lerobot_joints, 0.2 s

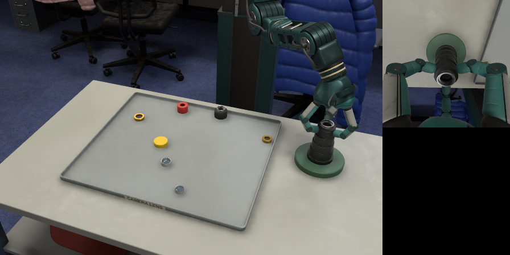R joints -38 27 82 15 -72 158, 463 337 108, -1 0 -100, -49 -87 1, 41, tips 0 -30 137, 25 14 136, -24 14 136. Torso joints 822. Base. Camera 1368 309 755, -75 -28 -60, -34 94 -1
{"j1.pos": -38.2, "j2.pos": 27.1, "j3.pos": 81.5, "j4.pos": 15.2, "j5.pos": -71.9, "j6.pos": 157.7, "grip.pos": 28, "thumb_x.pos": 0.0, "thumb_y.pos": -29.9, "thumb_z.pos": 136.9, "index_x.pos": 24.9, "index_y.pos": 14.4, "index_z.pos": 136.2, "middle_x.pos": -23.8, "middle_y.pos": 13.8, "middle_z.pos": 135.7, "t1.pos": 821.8, "forward.pos": 0.0, "left.pos": 0.0, "turn_left.pos": 0.0}

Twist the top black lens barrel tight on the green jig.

{"j1.pos": -35.5, "j2.pos": 30.0, "j3.pos": 76.3, "j4.pos": 28.3, "j5.pos": -78.3, "j6.pos": 135.1, "grip.pos": 35, "thumb_x.pos": 0.0, "thumb_y.pos": -33.4, "thumb_z.pos": 137.2, "index_x.pos": 29.9, "index_y.pos": 17.4, "index_z.pos": 139.2, "middle_x.pos": -29.9, "middle_y.pos": 17.8, "middle_z.pos": 138.7, "t1.pos": 821.8, "forward.pos": -0.1, "left.pos": 0.0, "turn_left.pos": 0.0}
